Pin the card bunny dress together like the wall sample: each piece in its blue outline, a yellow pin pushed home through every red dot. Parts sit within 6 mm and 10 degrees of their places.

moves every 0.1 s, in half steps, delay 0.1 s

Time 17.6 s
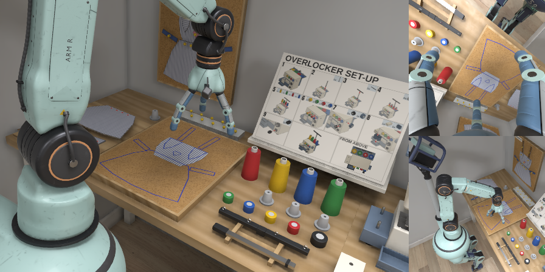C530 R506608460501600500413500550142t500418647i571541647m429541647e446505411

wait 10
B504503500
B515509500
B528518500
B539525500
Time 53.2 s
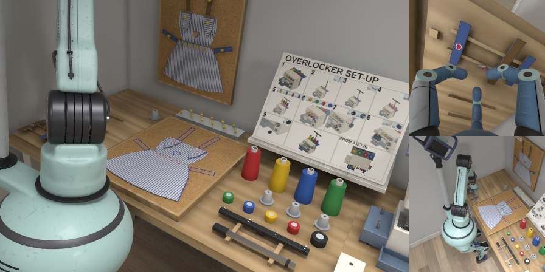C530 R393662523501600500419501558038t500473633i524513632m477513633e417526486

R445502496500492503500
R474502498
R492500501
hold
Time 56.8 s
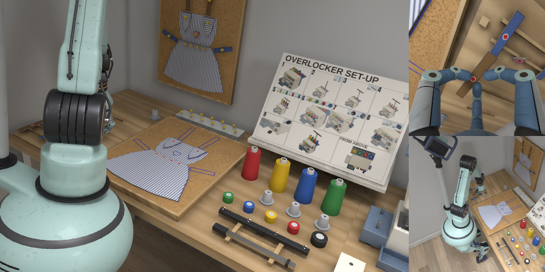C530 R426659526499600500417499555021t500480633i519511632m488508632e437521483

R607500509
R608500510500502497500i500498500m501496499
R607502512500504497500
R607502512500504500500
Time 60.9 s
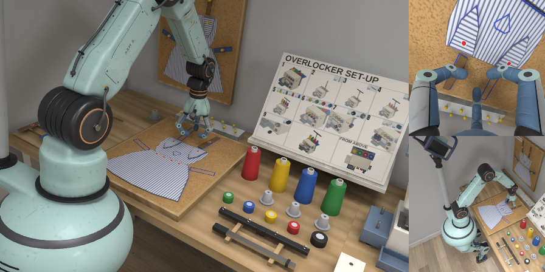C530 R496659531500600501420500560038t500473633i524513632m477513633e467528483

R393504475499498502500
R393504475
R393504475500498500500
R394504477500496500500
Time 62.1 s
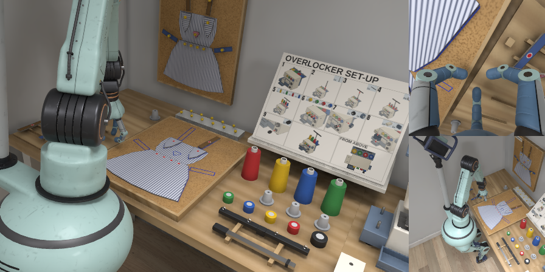C530 R426662515501600500417501556038t500473633i524513632m477513633e435520481

R399504477500498503500
R418504482
R443504489
R471502495
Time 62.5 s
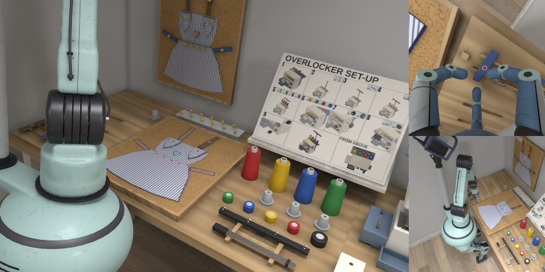C530 R406662510500600500416500554038t500473633i524513632m477513633e425520481

R491500498500498500500
R500500500
hold
R502502501
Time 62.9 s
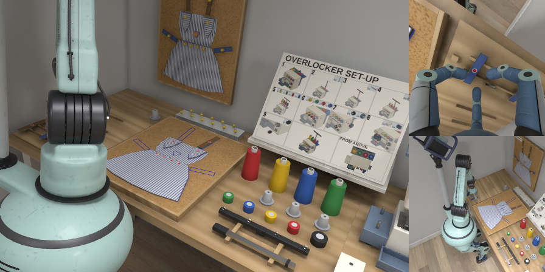C530 R404663510500600500416500554038t500473633i524513632m477513633e424520481

R500514503
R499528502
R499532502
R499528502500498500500
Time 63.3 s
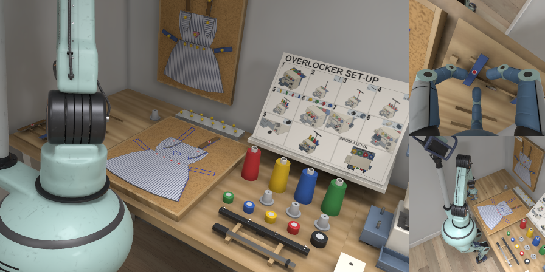C530 R404667510500600500416500554038t500473633i524513632m477513633e423524485

R500518500
hold
hold
Rt500505500i496498500m504498500
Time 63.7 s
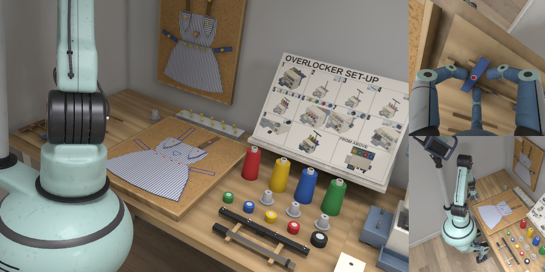C530 R404670510500600500415500553038t500473633i524513632m477513632e422525487

hold
Rt500505500
Rt500503500i496498500m504498500
Rt500503500i496498500m504498500
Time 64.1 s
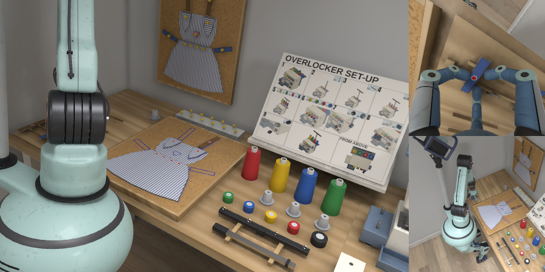C530 R404670510500600500415500553028t500479633i520511632m481511632e422525487

Rt500503500i496498500
Rt500499500i496498501m504498501
Ri501500500m504497500
Ri501500500m504497500
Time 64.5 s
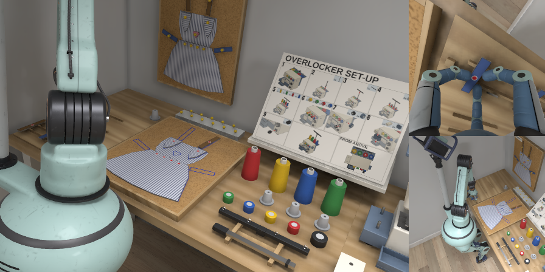C530 R404669510500600500415500553023t500479633i516510633m485510633e422525487

Rm504497500
Rt500502499i498499499m501499499
Rt500504498i495497498m503498498
R500498500t500505498i494497497m503498497
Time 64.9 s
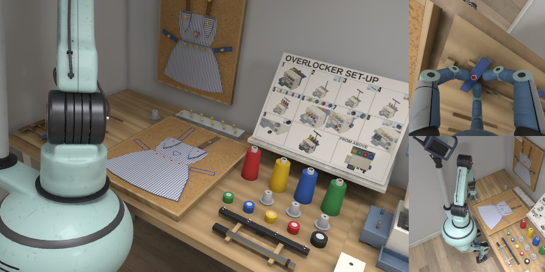C530 R404670510500600500415500553021t500479632i516510632m487508632e422525487

R503480500m503497497
R512458497500502500500i498497499
R539450492500510500500i498497499m502497498
R565456487500520500500
